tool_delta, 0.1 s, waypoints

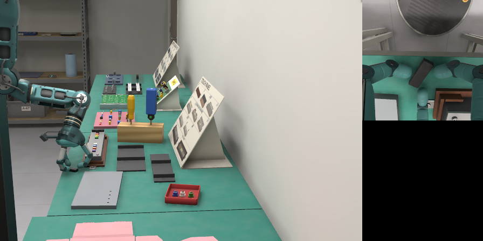R -381 632 1665, 0 100 0, 39 0 92, 38, tips 0 -28 137, 24 14 137, -23 13 136. Base. Camera 638, 0 26 97, 100 -1 0

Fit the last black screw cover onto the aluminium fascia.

R500500505500500499501t500500500i501501500m500500500 B501500500
